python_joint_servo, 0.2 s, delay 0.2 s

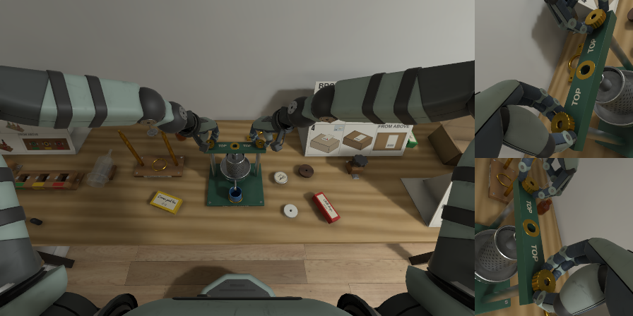R joints 132 21 33 104 12 -6 -50, 536 -73 213, 1 0 -100, 71 71 0, 20, tips 11 22 104, 21 55 105, 6 54 104, -8 34 53. L joints 131 24 39 108 25 2 -39, 533 87 213, 0 1 -100, -85 52 1, 21, tips 14 -22 104, 20 -55 105, 6 -56 104, -8 -34 53. Torso joints 819. Base. Head 0 54. Camera 128 0 693, 59 0 -81, 0 -100 0
right.servo_j([2.298, 0.360, 0.581, 1.820, 0.218, -0.108, -0.866])
right.gripper.move(0.020)
right.move_thumb(0.011, 0.022, 0.104)
right.move_index(0.021, 0.055, 0.105)
right.move_middle(0.006, 0.054, 0.104)
right.move_ring(-0.008, 0.034, 0.053)
left.servo_j([2.285, 0.413, 0.687, 1.889, 0.434, 0.038, -0.683])
left.gripper.move(0.021)
left.move_thumb(0.014, -0.022, 0.104)
left.move_index(0.020, -0.055, 0.105)
left.move_middle(0.006, -0.056, 0.104)
left.move_ring(-0.008, -0.034, 0.053)
torso.move(0.819)
base.move(0.000, 0.000, 0.000)
head.move(0.000, 0.943)

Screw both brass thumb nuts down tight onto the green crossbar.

right.servo_j([2.312, 0.334, 0.597, 1.851, 0.289, -0.023, -0.711])
right.gripper.move(0.003)
right.move_thumb(0.019, 0.061, 0.083)
right.move_index(0.017, 0.035, 0.097)
right.move_middle(0.004, 0.035, 0.095)
right.move_ring(-0.008, 0.034, 0.050)
left.servo_j([2.271, 0.443, 0.667, 1.855, 0.350, -0.044, -0.847])
left.gripper.move(0.005)
left.move_thumb(0.018, -0.064, 0.081)
left.move_index(0.017, -0.033, 0.096)
left.move_middle(0.004, -0.036, 0.095)
left.move_ring(-0.008, -0.034, 0.051)
head.move(0.001, 0.940)
